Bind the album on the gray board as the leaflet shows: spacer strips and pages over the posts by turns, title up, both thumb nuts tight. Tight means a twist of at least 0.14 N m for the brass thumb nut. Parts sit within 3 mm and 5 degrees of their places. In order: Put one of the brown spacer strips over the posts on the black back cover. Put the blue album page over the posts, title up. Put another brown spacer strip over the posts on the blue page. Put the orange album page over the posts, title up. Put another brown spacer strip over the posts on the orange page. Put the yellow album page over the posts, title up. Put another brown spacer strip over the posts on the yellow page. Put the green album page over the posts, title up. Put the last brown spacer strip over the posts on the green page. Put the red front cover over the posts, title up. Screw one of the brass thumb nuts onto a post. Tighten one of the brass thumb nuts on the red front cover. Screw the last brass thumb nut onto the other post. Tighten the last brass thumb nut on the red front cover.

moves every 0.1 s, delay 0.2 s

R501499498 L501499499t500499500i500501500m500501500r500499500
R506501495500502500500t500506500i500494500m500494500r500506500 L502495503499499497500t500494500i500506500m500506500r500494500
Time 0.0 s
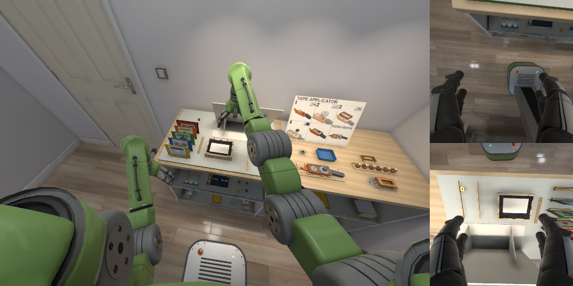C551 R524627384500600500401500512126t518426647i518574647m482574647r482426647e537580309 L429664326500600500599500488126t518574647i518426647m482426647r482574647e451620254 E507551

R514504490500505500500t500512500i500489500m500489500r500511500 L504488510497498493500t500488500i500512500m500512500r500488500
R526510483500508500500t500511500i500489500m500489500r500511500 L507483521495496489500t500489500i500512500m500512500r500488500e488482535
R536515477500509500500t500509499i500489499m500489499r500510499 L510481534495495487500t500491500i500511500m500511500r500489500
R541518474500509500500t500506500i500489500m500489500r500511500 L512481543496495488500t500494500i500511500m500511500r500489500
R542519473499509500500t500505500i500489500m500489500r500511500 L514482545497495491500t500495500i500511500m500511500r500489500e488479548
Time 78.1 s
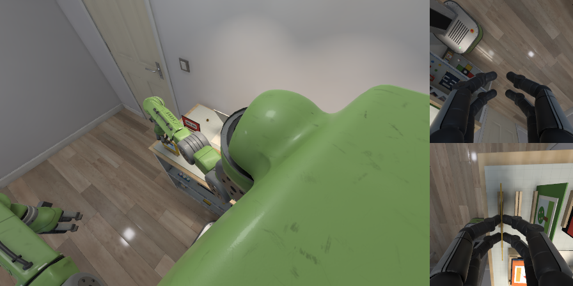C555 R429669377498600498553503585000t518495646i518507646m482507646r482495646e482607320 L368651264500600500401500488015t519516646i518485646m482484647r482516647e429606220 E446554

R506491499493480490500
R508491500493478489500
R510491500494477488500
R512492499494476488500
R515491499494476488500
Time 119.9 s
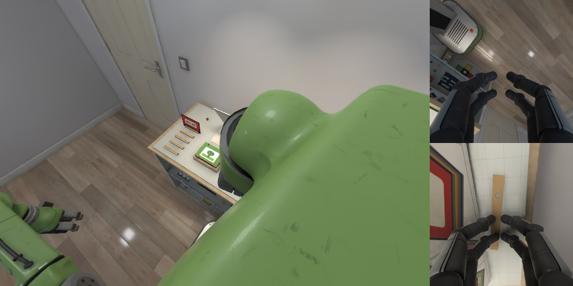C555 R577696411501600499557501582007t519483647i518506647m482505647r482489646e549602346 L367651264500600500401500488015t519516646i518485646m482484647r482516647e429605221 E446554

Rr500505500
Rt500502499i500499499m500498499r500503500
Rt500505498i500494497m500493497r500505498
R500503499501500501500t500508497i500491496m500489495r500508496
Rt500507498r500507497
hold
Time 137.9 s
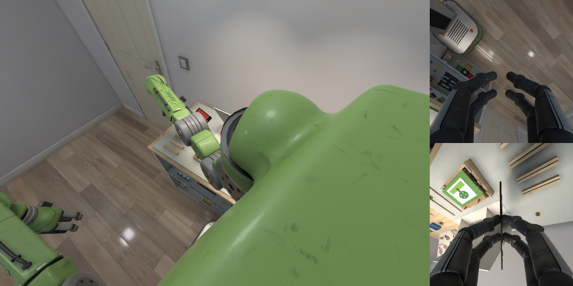C555 R467647394553584509453521585000t519494645i518506646m482507646r482493645e481597326 L368650264500600500401500488015t519516646i518485646m482484647r482516647e429604220 E446554

R510507469495481482500e503517470
R511509470495481481500e505514470 Le498502501
R512511470495482481500e508513471 Le498504501
R512513470494482480500
R512513472494482480500
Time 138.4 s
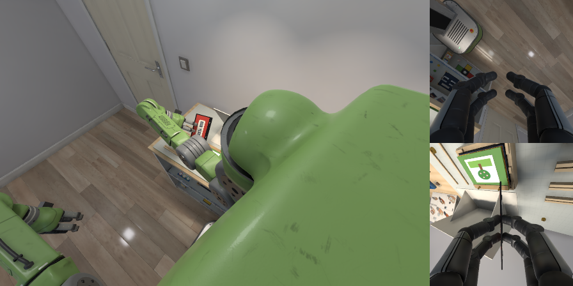C555 R472651379572565525437546562000t519494645i518506646m482507646r482493645e485609309 L368652264500600500401500488015t519516646i518485646m482484647r482516647e429607220 E446554

R513516473493483480500
R513517474493484481500
R513518475492484481500
R513519476491484480500
R513520477491484480500
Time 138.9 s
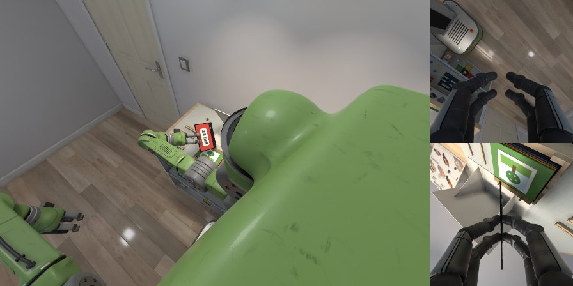C555 R479659366580542544442574535000t519494645i518506646m482507646r482493645e493620295 L368652264500600500401500488015t519516646i518485646m482484647r482516647e429607220 E446554

R513520479491484481500
R512520481490484481500
R511520482489485481500
R509519485489486482500
R507516488490487485500
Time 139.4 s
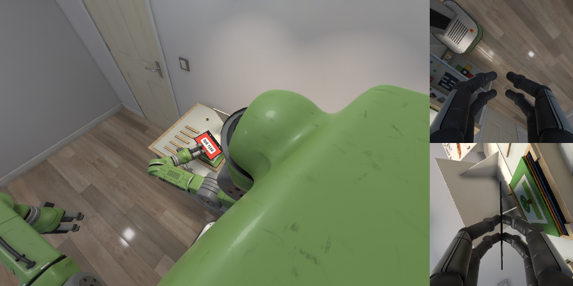C555 R484669355575523562467594505000t519494645i518506646m482507646r482493645e503626285 L368652264500600500401500488015t519516646i518485646m482484647r482516647e429607221 E446554

R505513491492490488500
R504509494494492491500
R502505497
R501501498499499499500
R501500499
